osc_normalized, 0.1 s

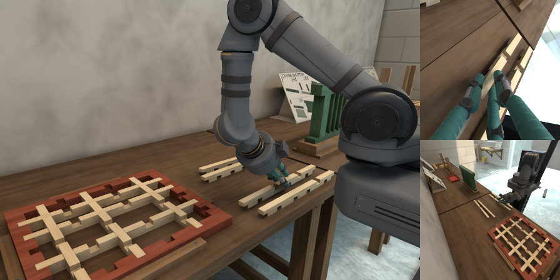R 364 14 37, 1 -75 -66, 1 -66 75, 22. Base. Camera -51 684 397, 70 -64 -31, -67 -74 1

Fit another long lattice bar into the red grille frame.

[0.000, 0.001, 0.064, 0.000, 0.000, 0.000, 0.85, 0.000, 0.000, 0.000]
